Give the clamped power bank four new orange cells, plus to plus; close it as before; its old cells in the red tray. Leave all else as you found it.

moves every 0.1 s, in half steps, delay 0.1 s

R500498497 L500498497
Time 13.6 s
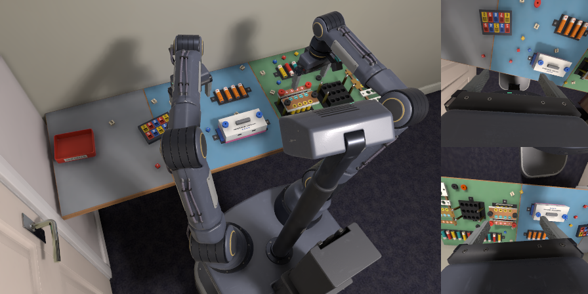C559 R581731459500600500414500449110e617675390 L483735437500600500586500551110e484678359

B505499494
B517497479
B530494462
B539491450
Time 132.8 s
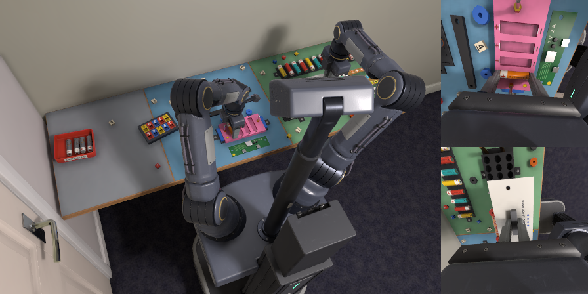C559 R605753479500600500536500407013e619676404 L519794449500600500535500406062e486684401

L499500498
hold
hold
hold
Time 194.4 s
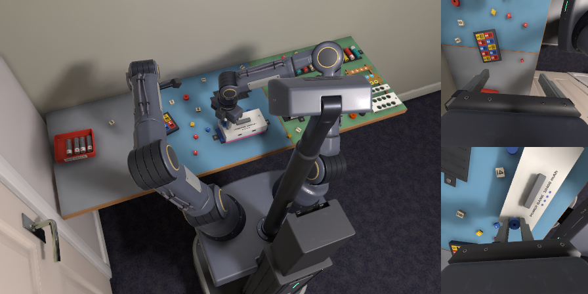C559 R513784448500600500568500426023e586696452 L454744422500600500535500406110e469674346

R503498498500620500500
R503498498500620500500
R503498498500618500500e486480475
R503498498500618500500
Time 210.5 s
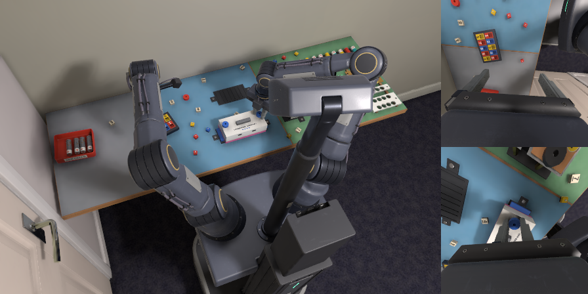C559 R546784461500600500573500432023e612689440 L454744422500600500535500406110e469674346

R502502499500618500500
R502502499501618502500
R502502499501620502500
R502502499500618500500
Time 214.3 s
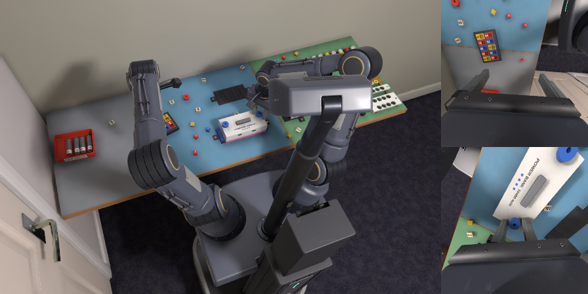C559 R546784461500600500410500543032e601679429 L454744422500600500535500406110e469674346

R502498499501380502500
R502498499501384502500
R502500499502382499500
R500500497502382499500e516514521
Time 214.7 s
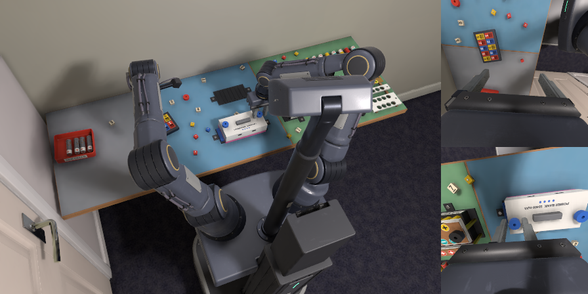C559 R546784461499600500410499457032e604681431 L454744422500600500535500406110e469675346

R499498498500382500500
R502498499500384500500
R502500499500382500500
R502500499502382499500
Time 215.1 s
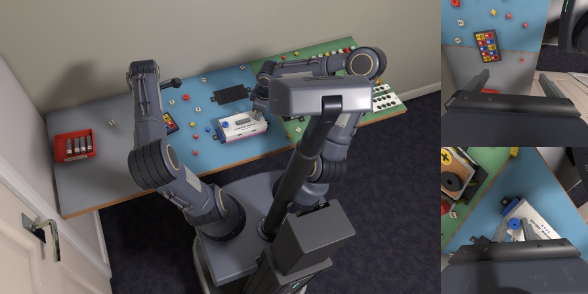C559 R546784461500600500476500403032e608684435 L454744422500600500535500406110e469674346

R499500498502384499500
R500498497500380500500
R502498499500380500500e520524523
R502500499500382500500
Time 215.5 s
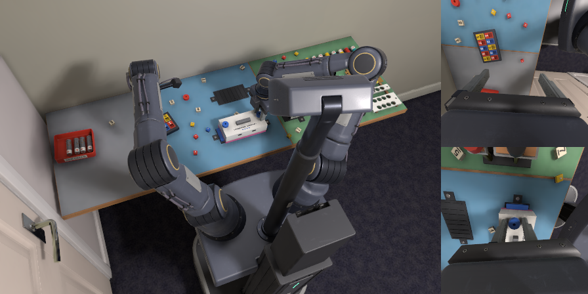C559 R546784461500600500560500420032e611687438 L454744422500600500535500406110e469674346

R500500500500384500500
R502498499500380500500
R502498499500384500500
R500500497500382500500e519532526
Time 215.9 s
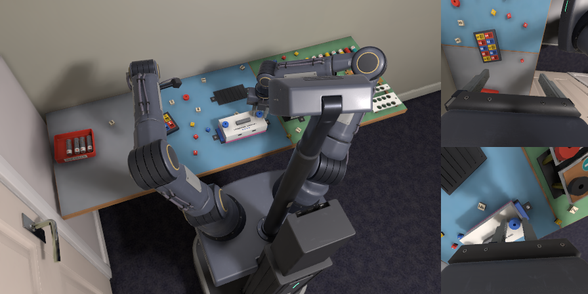C559 R546784461500600500600500496032e615693443 L454744422500600500535500406110e469674346

R500500497501388502478
R502500499501432502500
R502498499500476500500
hold
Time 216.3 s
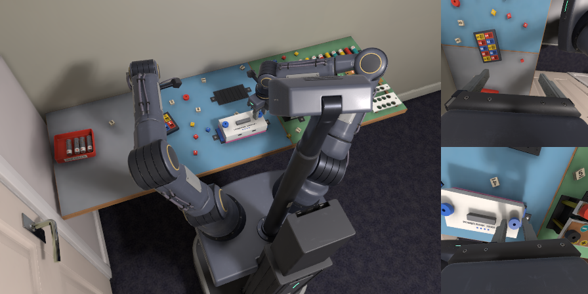C559 R546784461499600500577500564032e618698447 L454744422500600500535500406110e469675346

hold
hold
hold
hold
R500498500500550500500
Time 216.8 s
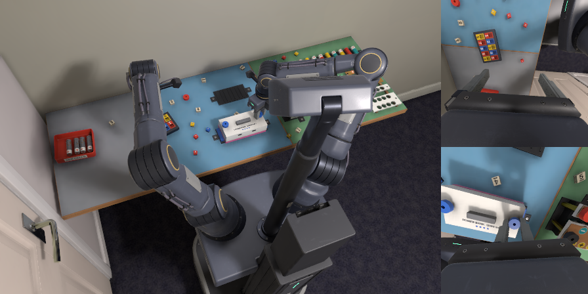C559 R546784461500600500576500565023e618698447 L454744422500600500535500406110e469675346

R500500500500598500500
R500500500500618500500e483474480
R502500499500620500500
R502500499500618500500
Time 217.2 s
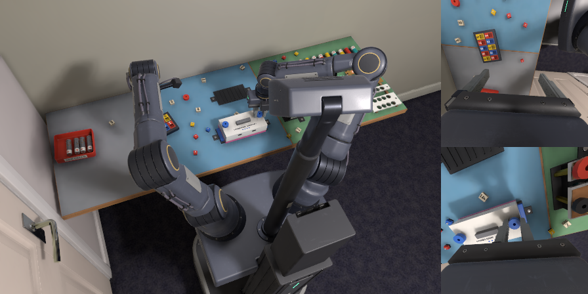C559 R546784461500600500600500503023e616694444 L454744422500600500535500406110e469674346

R502500499500620500500
R502500499500618500500
R502500499500618500500
R502500499500620500500e486484485
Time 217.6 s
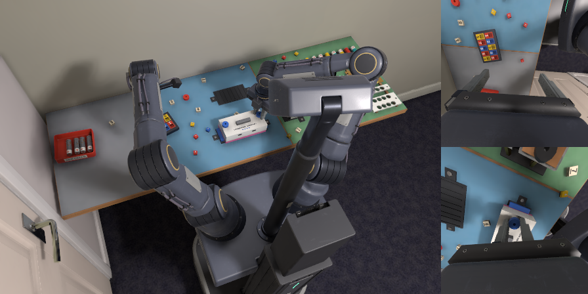C559 R546784461500600500565500424023e612688439 L454744422500600500535500406110e469674346

R502500499500618500500
R502500499498616501500
R503500498498620501500
R503500498500620500500
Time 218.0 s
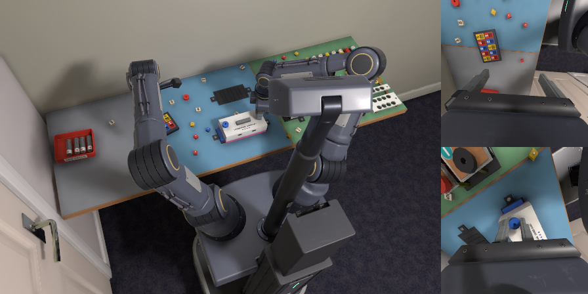C559 R546784461500600500482500402023e608685436 L454744422500600500535500406110e469674346

R503500498500618500500
R503500498500618500500
R503500498501618502500e490492490
R502500496501616502500
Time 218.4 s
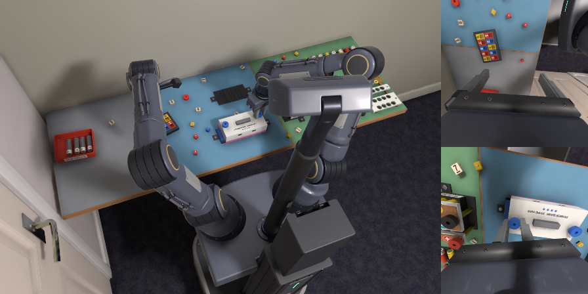C559 R546784461500600500412500452023e604682432 L454744422500600500535500406110e469674346

R502500496500616500500
R502500496498616501500
R500500497500620503500
R500500497501620502500
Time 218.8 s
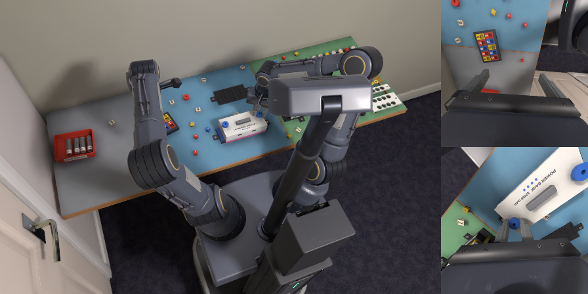C559 R546784461500600500407500537023e601680430 L454744422500600500535500406110e469674346

R500500497501620502500
R500500497501620502500
R500500497501616502500
R500500497501616502500e490496490
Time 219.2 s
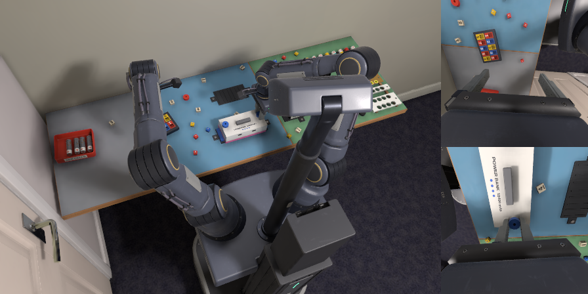C559 R546784461500600500470500595023e598678427 L454744422500600500535500406110e469674346

R500500497501610502510
R500500497501570502509
hold
R499500498501504502500
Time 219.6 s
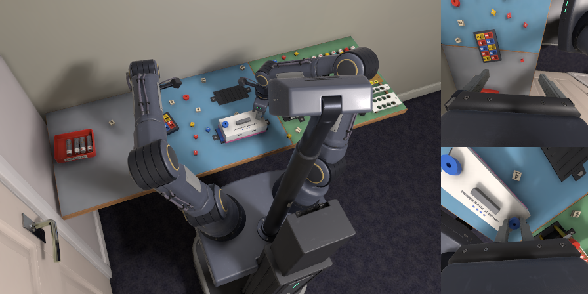C559 R546784461500600500533500594023e596677425 L454744422500600500535500406110e469674346

hold
hold
R502498499
hold
hold
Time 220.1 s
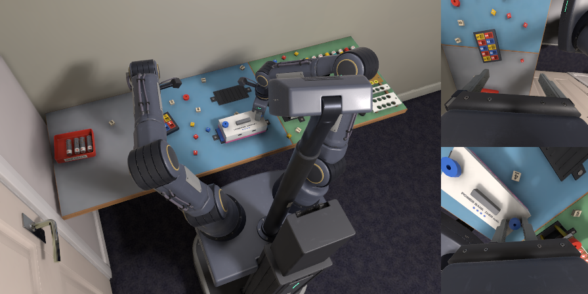C559 R546784461499600500533500594032e596677425 L454744422500600500535500406110e469674346

R502500499502450499500
R503500500502402499500
R503498500500382500500
R502498499499384498500
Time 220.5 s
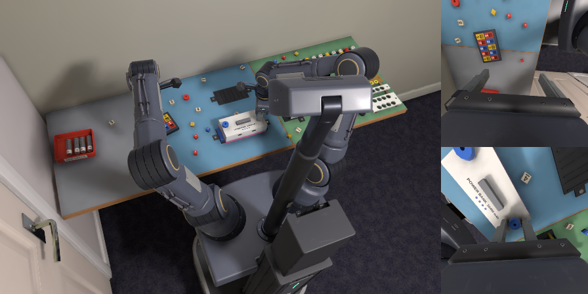C559 R546784461500600501498499600032e597677425 L454744422500600500535500406110e469674346

R502498499500382500500
R499500498500382500500
R502500499500382500500e516510518
R502500499500382500500
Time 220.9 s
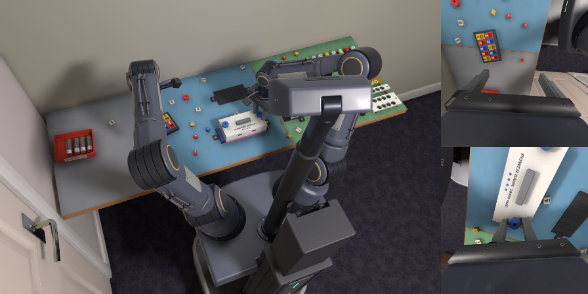C559 R546784461500600500421500562032e600679428 L454744422500600500535500406110e469674346

R502498499500382500500
R500498497500384500500
R500498500500382500500
R502500499500384500500
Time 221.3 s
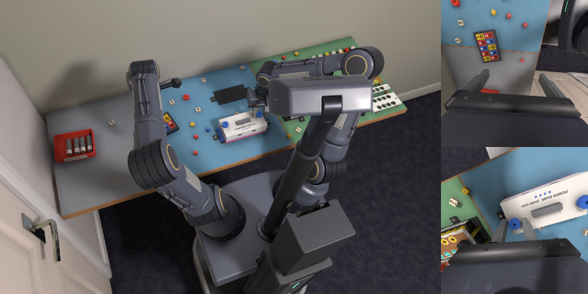C559 R546784461500600500403500478032e603681431 L454744422500600500535500406110e469674346

R502500499500382500500e519516518
R500500497502382499500
R502498499500384500500
R500498497500380500500
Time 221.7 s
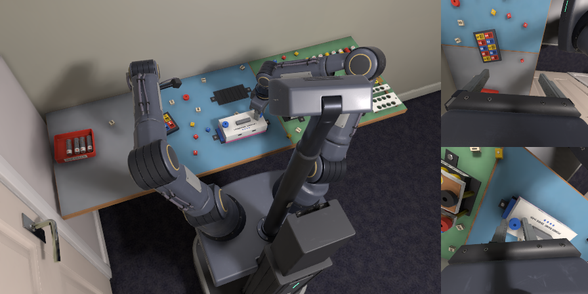C559 R546784461500600500454500411032e607684434 L454744422500600500535500406110e469674346

R500500500500380500500
R502500499500382500500e517520522
R502498499500382500500
R502498499500382500500
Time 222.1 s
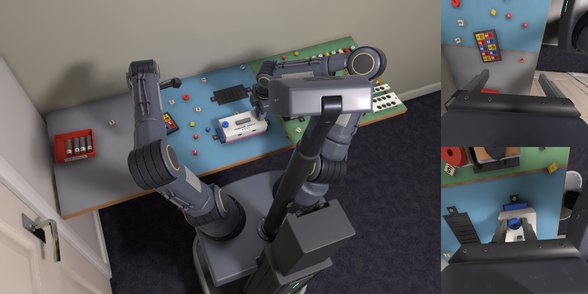C559 R546784461500600500541500409032e610687438 L454744422500600500535500406110e469674346

R500500497500380500500
R502500499500384500500
R502500499500382500500e518528524
R500498500501382502500
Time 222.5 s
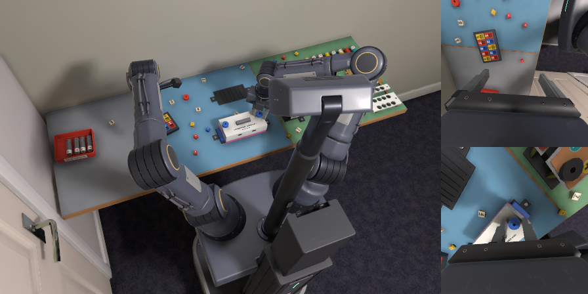C559 R546784461500600500596500474032e614691442 L454744422500600500535500406110e469674346

R500498497501382502500
R500500497502390499478e516530525
R502500499500432500500
R502500499500476500500
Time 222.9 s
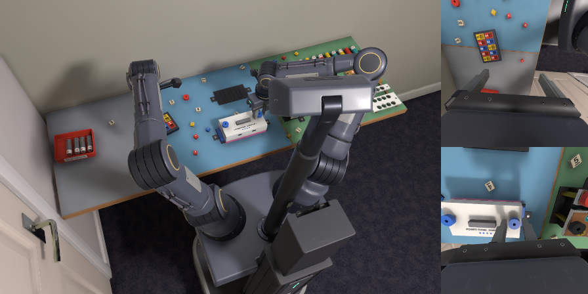C559 R546784461500600501583500556032e618697447 L454744422500600500535500406110e469674346

hold
R502498499
hold
hold
hold
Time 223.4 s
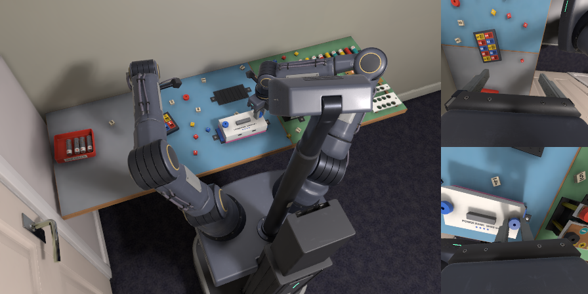C559 R546784461500600500576500565023e618699448 L454744422500600500535500406110e469674346

R502498499500550500500
R502498499500598500500
R502498499500616500500
R502498499500620500500
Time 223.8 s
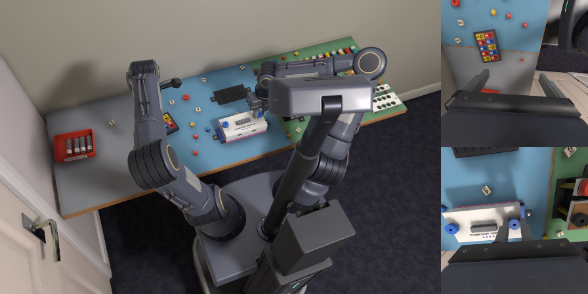C559 R546784461500600500597500524023e617695446 L454744422500600500535500406110e469674346

R502498499500618500500
R502498499500618500500e485482484
R502498499500616500500
R502498499500618500500
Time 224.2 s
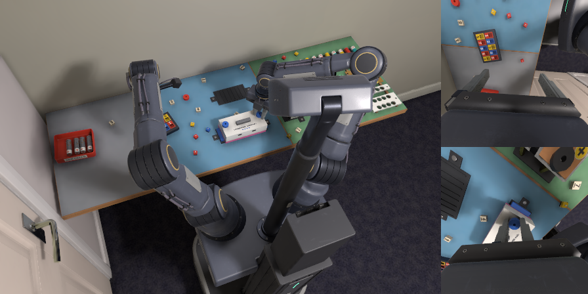C559 R546784461500600500580500440023e613690441 L454744422500600500535500406110e469674346

R502498499500620500500
R502498499500618500500
R502498499500616500500
R502500499500618500500
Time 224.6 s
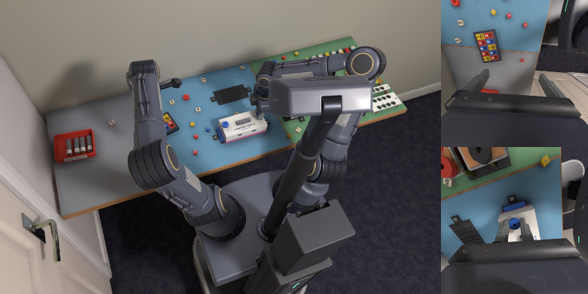C559 R546784461500600500504500400023e609686437 L454744422500600500535500406110e469674346

R502500499500620500500
R502500499501618502500e489490488
R502500499501618502500
R502500499501618502500
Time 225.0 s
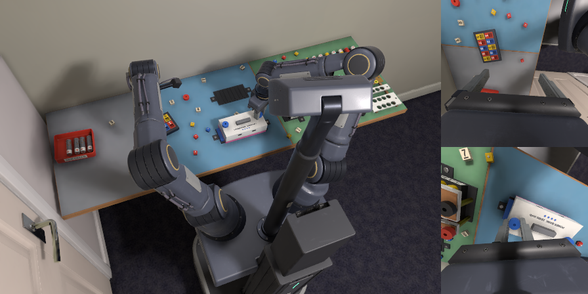C559 R546784461500600500425500434023e605683434 L454744422500600500535500406110e469674346

R502500499501616502500
R502500499501618502500
R502500499501620502500
R502500499501618502500
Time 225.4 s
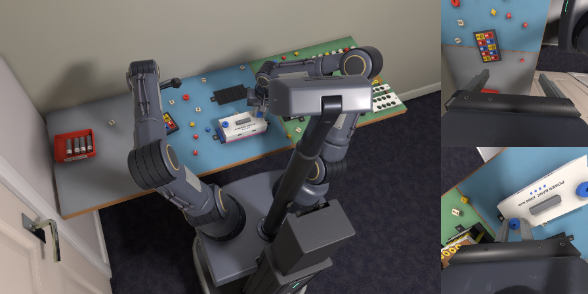C559 R546785461500600500401500516023e602680430 L454744422500600500535500406110e469674346

R502500499501618502500
R502500499501616502500e490494490
R502500499502620499500
R502500499502620499500
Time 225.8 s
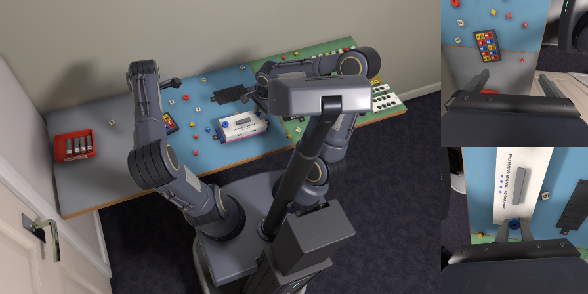C559 R546785461500600500450500587023e599678428 L454744422500600500535500406110e469674346

R502500499502618499500
R502500499502610499510
R502500499502568499509
R502500499502526499500
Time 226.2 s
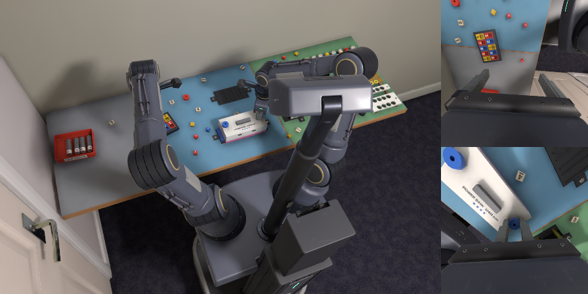C559 R546785461500600500532500595028e595677425 L454744422500600500535500406110e469674346

hold
hold
hold
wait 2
R502498499500450500500
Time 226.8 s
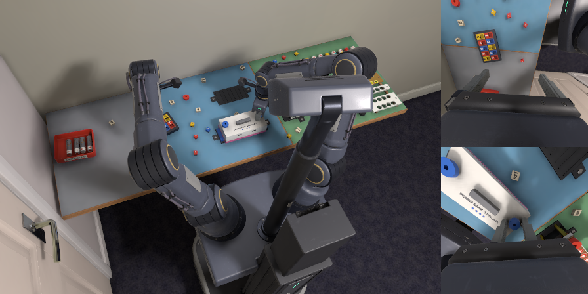C559 R546785461500600500534500594032e595677425 L454744422500600500535500406110e469674346

R502498499498402501500
R500498500498382501500e522510516
R500498500501384502500
R502498499501382502500
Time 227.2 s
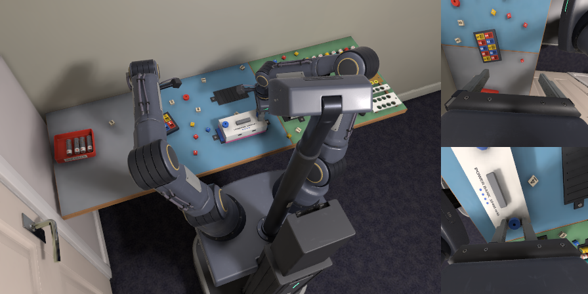C559 R546785461500600500478500597032e597678426 L454744422500600500535500406110e469674346

R500498497500382500500
R500500497502380499500
R502500499500382500500
R502498499500382500500
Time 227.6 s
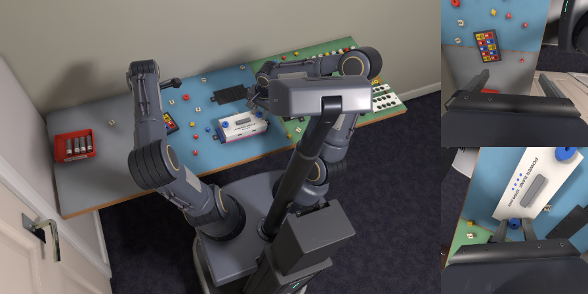C559 R546784461500600500411500545032e600679429 L454744422500600500535500406110e469675346

R502498499500384500500e517512520
R502500499500382500500
R502500499500384500500
R500500497502384499500
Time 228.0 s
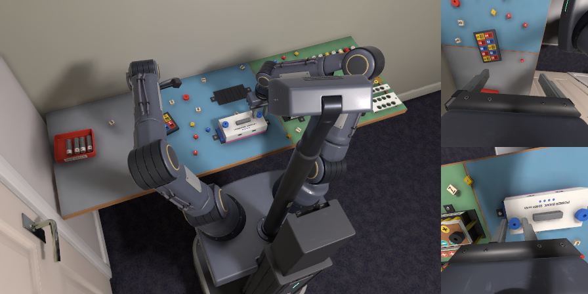C559 R546784461500600500409500459032e604682432 L454744422500600500535500406110e469674346

R502498499502384499500
R502498499500382500500
R502500499500382500500
R502500499500384500500e518520521
